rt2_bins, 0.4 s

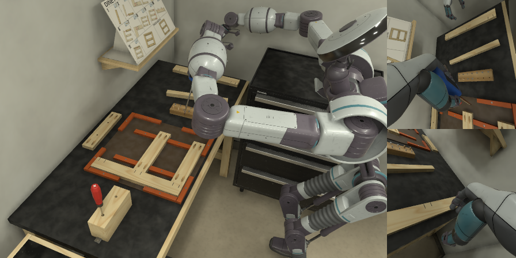R 701 -703 100, 7 2 -100, 87 49 7, 69, tips 21 13 153, 30 103 154, 6 103 154. L 687 -175 289, 16 36 -92, -43 86 26, 35, tips 26 -31 154, 29 -88 155, 6 -85 154. Base. Camera 430 1138 1154, 14 -73 -66, -98 -22 3

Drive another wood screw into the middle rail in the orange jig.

0 128 128 128 128 128 128 107 128 128 128 128 128 128 128 128 128 128 128 128 128 128 128 213 128 128 128 128 128 128 128 128 128 182 171 107
